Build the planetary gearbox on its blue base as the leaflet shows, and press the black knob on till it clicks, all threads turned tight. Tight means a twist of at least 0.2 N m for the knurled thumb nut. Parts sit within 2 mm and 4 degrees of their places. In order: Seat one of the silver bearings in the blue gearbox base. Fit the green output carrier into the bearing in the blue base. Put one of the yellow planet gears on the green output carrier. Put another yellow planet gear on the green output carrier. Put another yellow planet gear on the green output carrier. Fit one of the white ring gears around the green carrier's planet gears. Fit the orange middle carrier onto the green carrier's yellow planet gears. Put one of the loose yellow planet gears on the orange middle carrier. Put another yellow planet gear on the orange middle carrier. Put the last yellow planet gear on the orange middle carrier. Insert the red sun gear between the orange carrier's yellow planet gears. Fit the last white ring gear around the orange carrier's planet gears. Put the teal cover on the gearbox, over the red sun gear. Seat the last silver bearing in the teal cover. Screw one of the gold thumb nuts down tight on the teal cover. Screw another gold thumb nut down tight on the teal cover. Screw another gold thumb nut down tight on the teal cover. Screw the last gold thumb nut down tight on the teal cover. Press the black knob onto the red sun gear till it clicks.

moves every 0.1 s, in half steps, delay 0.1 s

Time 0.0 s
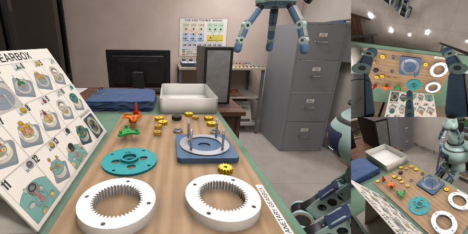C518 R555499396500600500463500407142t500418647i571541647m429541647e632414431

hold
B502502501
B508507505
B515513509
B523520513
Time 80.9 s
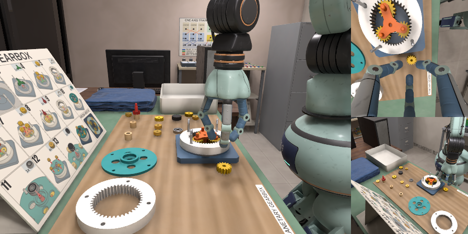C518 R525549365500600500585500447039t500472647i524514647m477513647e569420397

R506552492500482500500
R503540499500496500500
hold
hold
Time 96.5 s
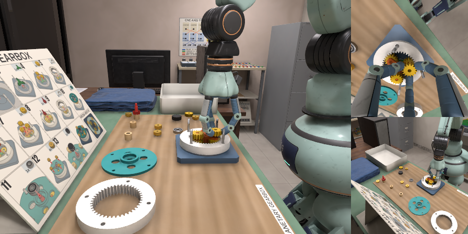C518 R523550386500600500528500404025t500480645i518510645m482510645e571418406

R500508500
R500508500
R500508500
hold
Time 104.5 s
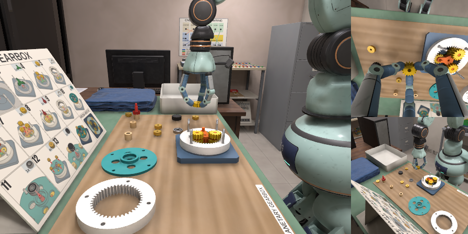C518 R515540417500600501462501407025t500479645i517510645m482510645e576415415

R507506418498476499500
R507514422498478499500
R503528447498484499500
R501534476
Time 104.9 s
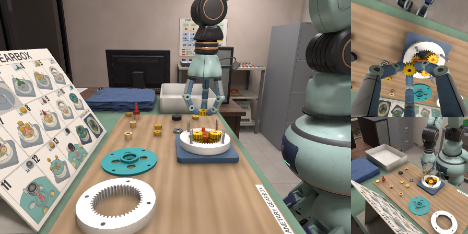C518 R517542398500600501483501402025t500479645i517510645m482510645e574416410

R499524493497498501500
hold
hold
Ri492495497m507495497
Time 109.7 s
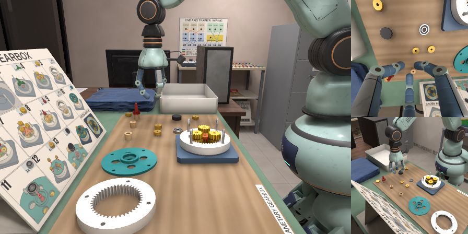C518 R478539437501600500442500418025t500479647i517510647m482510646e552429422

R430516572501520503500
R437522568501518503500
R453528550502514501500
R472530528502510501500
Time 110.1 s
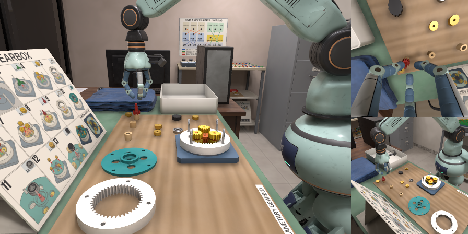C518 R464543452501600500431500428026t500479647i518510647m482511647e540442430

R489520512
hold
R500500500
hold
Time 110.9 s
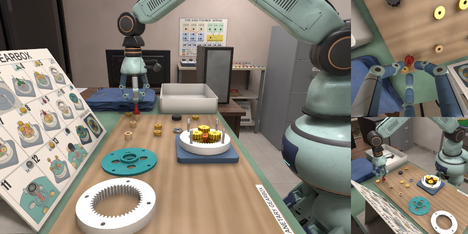C518 R462546455500600500422500438026t500479647i518510647m482511647e537447432

R500508500499530502500
R500516500500518500500
R501524498
R500528500
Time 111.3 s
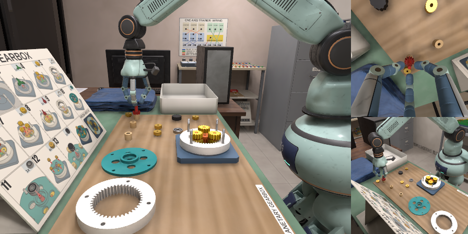C518 R462549455500600500414500449026t500479647i518510647m482511647e536447432

R500528500500500500500t500506500i496498500m504497500
R502522501
R500512500i496498500m504497500
Rt500504498i496498498m505497498
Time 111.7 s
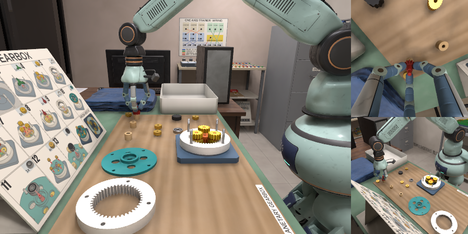C518 R462554455500600500414500449018t500484647i515509647m485509647e535450433

Rt500501500i498499500m502499500
Rt500505500i496498500m504498500
hold
Rt500505500i496498500m504498500
Rt500500499i501500500
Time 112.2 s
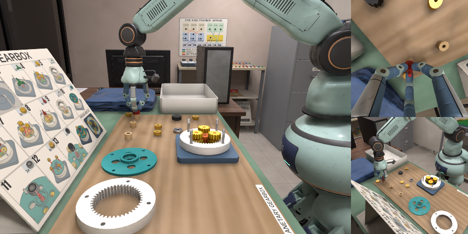C518 R462554455500600500414500449010t500488647i512507647m489506647e535450433

Rt500504498i494497497m506497497
Rt500509495i489494493m511494493
Rt500509496i489494494m510494494
hold
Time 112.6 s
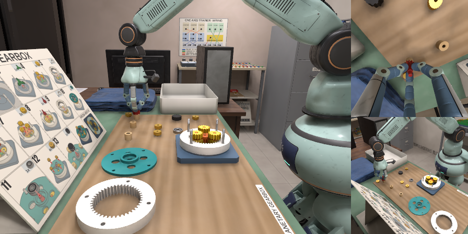C518 R462554455500600500414500449009t500489646i512507647m490506647e535450433

Ri491494495
hold
hold
R501492498
R501484498
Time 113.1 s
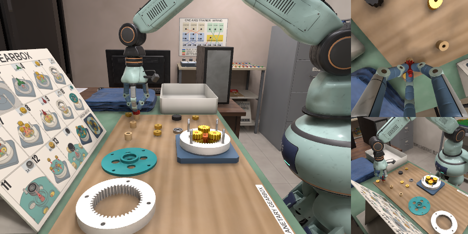C518 R462554455500600500414500449007t500490646i511506646m490506647e535450432

R500480500
R500476500
R508462493
R518448478
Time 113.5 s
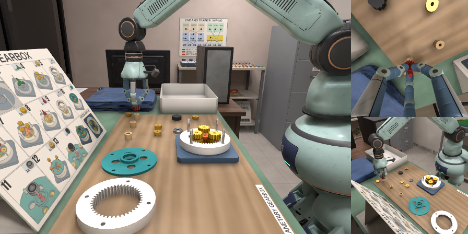C518 R462549454500600500414500449007t500490646i511506646m490506646e536448432

R537442456
R554450436
R562460424
R567470420t500509495i490493494m510494493
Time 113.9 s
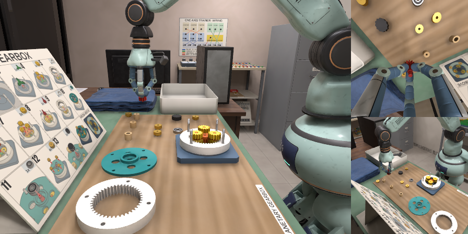C518 R471538444499600500414499449007t500490646i511506646m490506646e545437427

R571480417t500511494i488492493m512493492
R571486417
R571490417
R571492417
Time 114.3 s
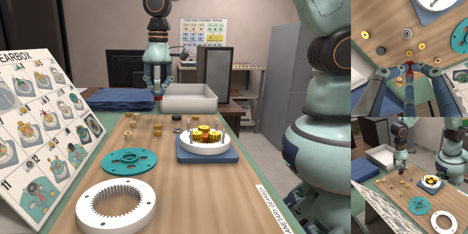C518 R486534426499600500414499449006t500490646i511506646m491505646e558425419

R569498416m511493493
R570502415
R570506419
R571510417
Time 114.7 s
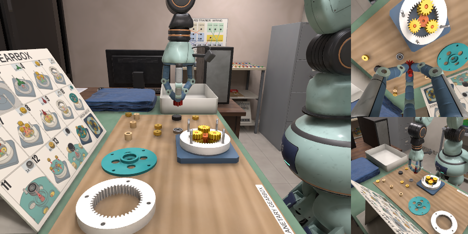C518 R504534406499600501414499449006t500490646i511506646m491505646e572417412

R567520420
R561528428
R542536450
R524538472
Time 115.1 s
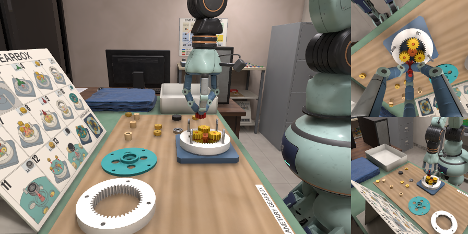C518 R515539392499600501414500449006t500490646i511506646m491505646e576415409

R510526489t500510495i490492494m509494495
Rt500508496i492493495m507495496
hold
hold
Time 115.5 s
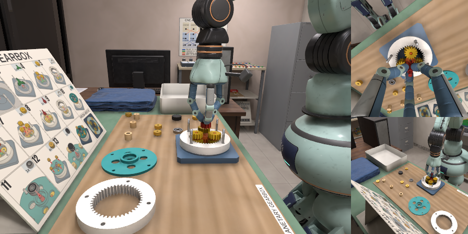C518 R517543390500600500414500449007t500490646i511506646m491505646e573416408

hold
R501500498498496499500
R501502498497492501500
R501504498496490503500
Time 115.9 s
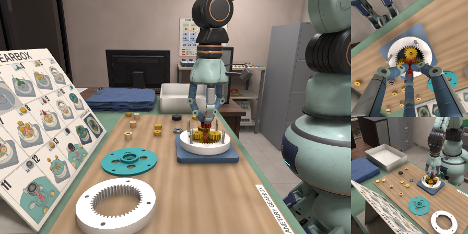C518 R518543390500600499415499448007t500490646i511506646m491505646e573416408

R501504498496490503500
R500506500
R500508500500498500500
R500510500
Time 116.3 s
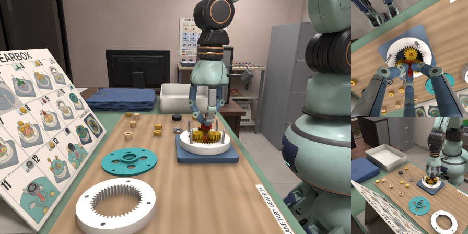C518 R518545390499600497418497443007t500490646i511506646m491505646e573417408

R500510500
R500510500
R500510500
R500510500
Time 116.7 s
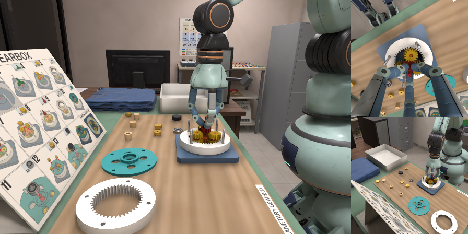C518 R518546389499600497418497443007t500490646i511506646m491505646e572417408

R500510500
R500508500m506495497
R500506500
R500508500t500510495i491493495m508495496
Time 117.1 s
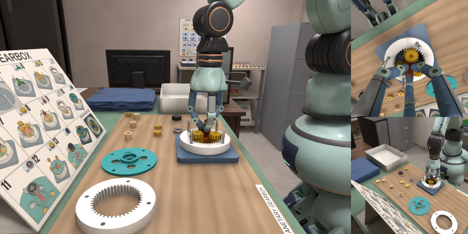C518 R517548390499600497418497443007t500490646i511506646m490505646e570418407

R500506500t500509495i492494495m507495496
R500500500t500510495i491493495m508495496
Rt500511494i490493494m509495495
hold
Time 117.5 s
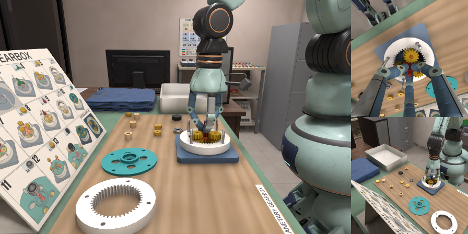C518 R517549390499600498418497443007t500490646i511506646m490505646e570418407

hold
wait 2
R503500499t500509495i491493495m508495496
Rt500504498i496497498m503498498
Rt500499500i501500500m499500500
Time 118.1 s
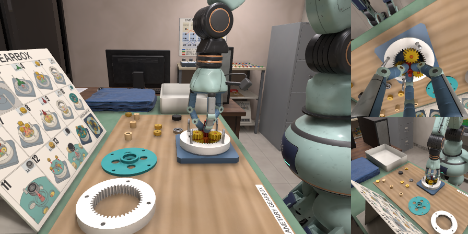C518 R517549390499600497418497443007t500490646i511506646m490505646e570418407

Rt500497500i502501500m498501500
Rt500496500i504502500m496502500
Rt500493500i506504500m493504501
Ri504503500m493504500
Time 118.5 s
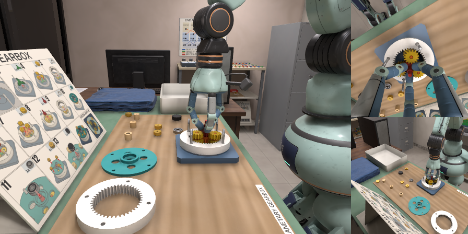C518 R518549389499600497418497443015t500485646i514508646m487507646e570418407

Rm496503500
Rm499501500
hold
hold
R500490500
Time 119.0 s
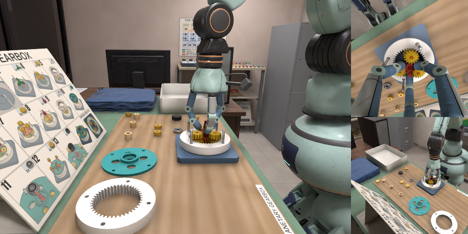C518 R518549389499600497418497443023t500481647i517510646m483510646e570418407

R500476500
R497460496500496500500
R491448491500492500500t500497500i502501500m498501500
R474454468500484500500t500485500i513507500m488507500
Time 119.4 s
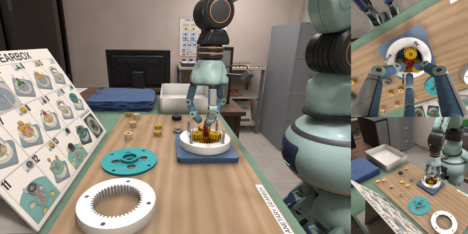C518 R517542389499600497419497441023t500481647i517510646m483510646e573416408

R454472442500474500500t500474500i523513500m477513500
R436492423503466499500t500466500i531518500m469518500
R429502415502458501500t500474500
R430506414500454500500
